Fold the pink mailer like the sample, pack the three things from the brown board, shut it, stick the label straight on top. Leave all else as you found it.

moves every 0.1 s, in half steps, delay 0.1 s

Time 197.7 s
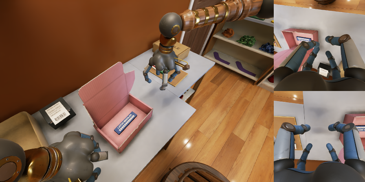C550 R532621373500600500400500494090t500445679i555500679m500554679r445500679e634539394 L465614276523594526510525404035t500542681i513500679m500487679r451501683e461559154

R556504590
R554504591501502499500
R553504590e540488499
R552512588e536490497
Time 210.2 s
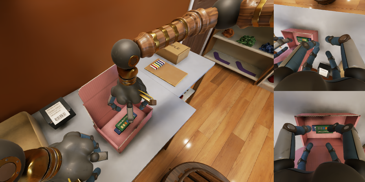C550 R492622329499600500400499492081t500450679i550500678m500550679r450500679e583544379 L465614276523594526510524404035t500542681i513500679m500487679r451501683e461559154

hold
hold
R534498534500502500500t500497500i503500500m500503500r497500500
R564496566500504500500t500491500i509500500m500508500r491500500e572496537
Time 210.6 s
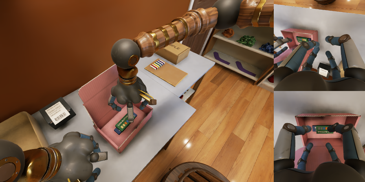C550 R491622328500600500400500492081t500450679i550500678m500550679r450500679e583544379 L465614276523594526510525404035t500542681i513500679m500487679r451501683e461559154

R576496580500504500500t500488500i512500500m500512500r488500500e586494540
R575496575500504500500r490500500e583494535
R573498574i506500500e584496529
R571496574499504499500e582494525
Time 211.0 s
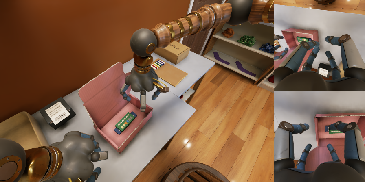C550 R506621344499600500400499495102t500439679i560500679m500560679r440500679e601543388 L465614276523594526510524404035t500542681i513500679m500487679r451501683e461559154

R569496575e581492520
R568498576501504499500e579490517
R563498581501504499500e574490513
R557498583500504500500e568490509
